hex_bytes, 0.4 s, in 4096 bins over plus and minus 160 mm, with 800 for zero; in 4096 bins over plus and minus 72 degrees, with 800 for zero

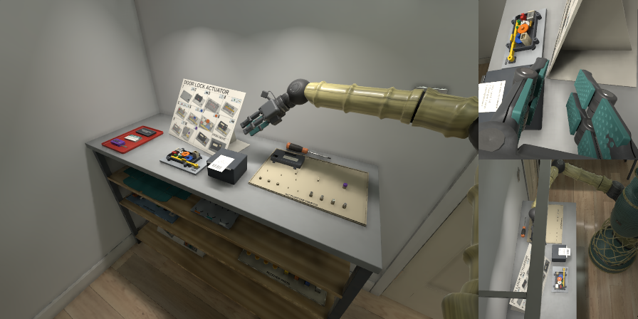R 41 341 744, -73 66 15, 57 48 66, 34. Base. Camera 489, 0 55 83, 100 0 0

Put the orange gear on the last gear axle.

8467BC862800800800B25800800800
